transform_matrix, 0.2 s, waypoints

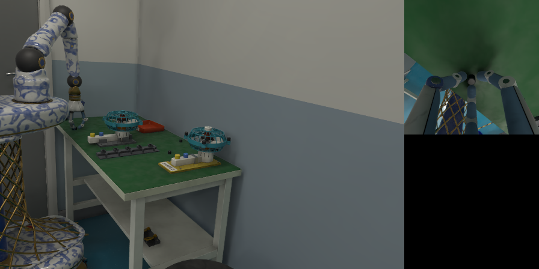R 354 128 17, 0 0 -100, 0 -100 0, 24, tips 0 -19 146, 17 10 146, -18 10 147. Base. Camera -667 -1376 509, 81 53 -27, 57 -82 9
matrix: 1.000 -0.002 0.000 0.354 -0.002 -1.000 0.002 0.128 0.000 -0.002 -1.000 0.017; gripper: 0.024; thumb: 0.000 -0.019 0.146; index: 0.017 0.010 0.146; middle: -0.018 0.010 0.147
base: 0.000 0.000 0.000

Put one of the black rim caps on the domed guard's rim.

matrix: 1.000 -0.002 0.006 0.354 -0.002 -1.000 0.002 0.128 0.006 -0.002 -1.000 0.018; gripper: 0.009; thumb: 0.000 -0.012 0.146; index: 0.011 0.007 0.146; middle: -0.010 0.006 0.147
